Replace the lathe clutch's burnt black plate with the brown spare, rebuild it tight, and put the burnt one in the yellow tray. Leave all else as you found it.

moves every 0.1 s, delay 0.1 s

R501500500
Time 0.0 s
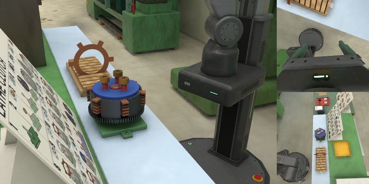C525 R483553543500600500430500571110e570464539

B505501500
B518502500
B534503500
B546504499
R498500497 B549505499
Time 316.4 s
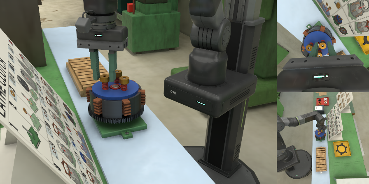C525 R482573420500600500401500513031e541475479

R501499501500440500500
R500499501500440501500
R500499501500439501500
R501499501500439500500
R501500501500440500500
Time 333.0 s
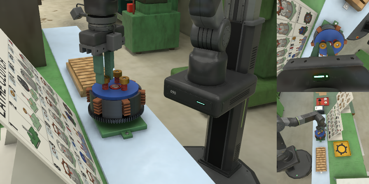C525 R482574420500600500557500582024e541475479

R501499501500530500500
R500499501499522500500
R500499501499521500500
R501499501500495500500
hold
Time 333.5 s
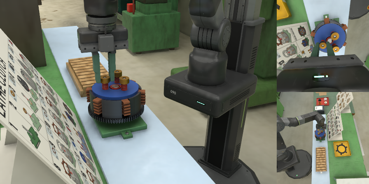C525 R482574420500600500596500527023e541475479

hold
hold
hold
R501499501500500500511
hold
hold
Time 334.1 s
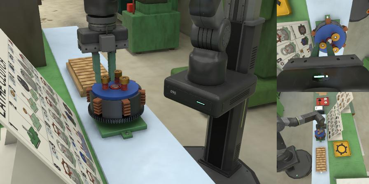C525 R482574420500600500593500537023e541475479

hold
R500497501
R500488501
R501477502
R504466505
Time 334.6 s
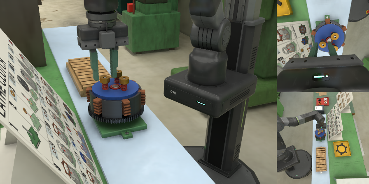C525 R482571420500600500593500537034e541475479

R508458509500500500526
R510449512
R511447513
R510452512
R508461509
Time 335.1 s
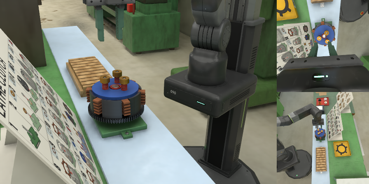C525 R486546425500600500593500537040e548469489

R506472507
R504482504
R502492502
R501498501
hold
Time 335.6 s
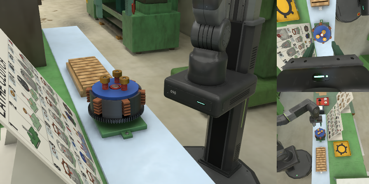C525 R488536427500600500593500537060e552467494

hold
hold
hold
hold
hold
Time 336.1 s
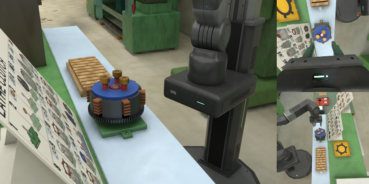C525 R488536427500600500593500537060e552467494

hold
hold
hold
hold
hold
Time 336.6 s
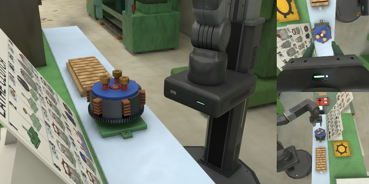C525 R488536427500600500593500537060e552467494

done
